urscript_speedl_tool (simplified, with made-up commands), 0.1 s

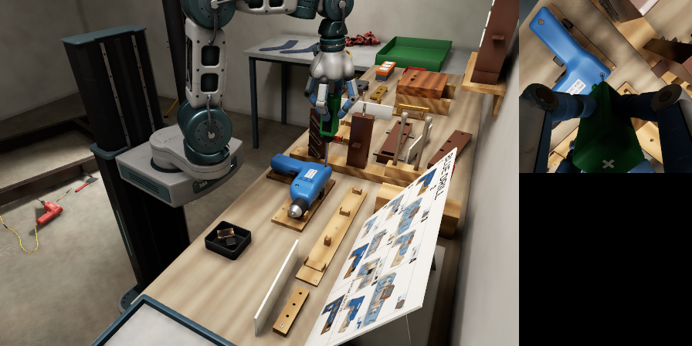R 175 381 866, 5 100 -2, 86 -5 -51, 34, tips 0 -25 155, 26 0 156, 0 28 156, -28 0 156. Base. Camera 624, -2 55 83, 100 3 0

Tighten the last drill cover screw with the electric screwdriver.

speedl(in_tool([0.003, -0.003, 0.007, 0.00, 0.00, 0.00]), a=5)
rq_move(224)
set_thumb([0.000, 0.000, 0.000])
set_index([0.000, 0.000, 0.000])
set_middle([0.000, 0.000, 0.000])
set_ring([0.000, 0.000, 0.000])
set_base([0.000, 0.000, 0.00])
